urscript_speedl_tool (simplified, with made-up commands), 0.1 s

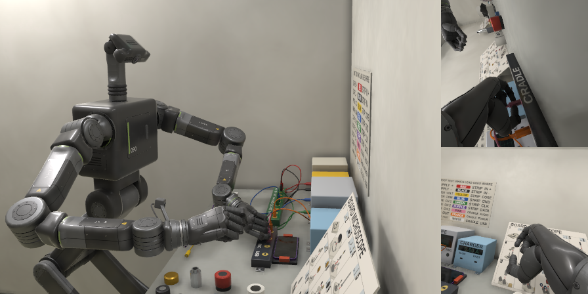R 27 402 910, 73 54 41, 66 -71 -25, 9, tips 17 30 106, 18 64 107, 7 43 74, -10 40 66, -21 39 59. L 137 549 1198, 90 42 -14, 13 5 99, 2, tips 16 -35 105, 19 -58 107, 7 -45 62, -10 -43 56, -22 -42 50. Base. Camera 1339, -1 21 98, 100 5 0

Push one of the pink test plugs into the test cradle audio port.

right: speedl(in_tool([0.000, 0.000, 0.000, 0.00, 0.00, 0.00]), a=5)
right: rq_move(232)
right: set_thumb([0.000, 0.000, 0.000])
right: set_index([0.000, 0.000, 0.000])
right: set_middle([0.000, 0.000, 0.000])
right: set_ring([0.000, 0.000, 0.000])
right: set_little([0.000, 0.000, 0.000])
left: speedl(in_tool([0.000, 0.000, 0.000, 0.00, 0.00, 0.00]), a=5)
left: rq_move(242)
left: set_thumb([-0.005, 0.016, 0.011])
left: set_index([-0.009, -0.007, 0.001])
left: set_middle([0.000, 0.000, 0.000])
left: set_ring([0.000, 0.000, 0.000])
left: set_little([0.000, 0.000, 0.000])
set_base([0.000, 0.000, 0.00])
